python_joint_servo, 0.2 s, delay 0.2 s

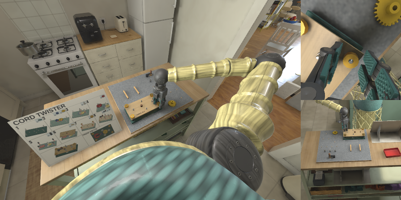R joints 112 84 55 136 -98 -79 130, 472 -382 986, 0 0 -100, -98 -22 0, 42. Torso joints 749. Base. Head -36 50. Camera 113 -46 1594, 52 -38 -76, -59 -81 0
arm.servo_j([1.953, 1.463, 0.967, 2.382, -1.704, -1.387, 2.271])
arm.gripper.move(0.042)
torso.move(0.749)
base.move(0.000, 0.000, 0.000)
head.move(-0.629, 0.868)

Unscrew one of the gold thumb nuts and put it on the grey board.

arm.servo_j([1.954, 1.463, 0.967, 2.382, -1.702, -1.387, 2.270])
arm.gripper.move(0.000)
